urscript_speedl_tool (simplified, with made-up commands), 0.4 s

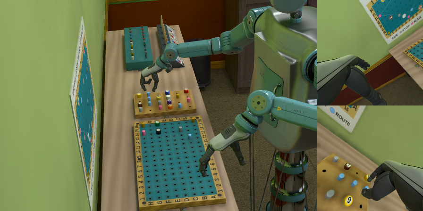R -117 1119 2062, -6 100 1, -98 -6 17, 14, tips 15 26 124, 15 67 125, 6 43 74. L 126 861 1105, 0 100 0, 97 0 25, 96, tips 15 12 123, 21 -106 124, 4 -106 125. Base. Camera 1189, -3 51 86, 100 6 0

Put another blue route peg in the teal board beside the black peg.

right: speedl(in_tool([-0.024, 0.015, 0.020, 0.01, 0.01, 0.02]), a=5)
right: rq_move(218)
right: set_thumb([0.000, 0.000, 0.000])
right: set_index([0.000, 0.000, 0.000])
right: set_middle([0.000, 0.000, 0.000])
left: speedl(in_tool([0.000, 0.000, 0.000, 0.00, 0.00, 0.00]), a=5)
left: rq_move(0)
left: set_thumb([0.000, 0.000, 0.000])
left: set_index([0.000, 0.000, 0.000])
left: set_middle([0.000, 0.000, 0.000])
set_base([0.000, 0.000, 0.000])
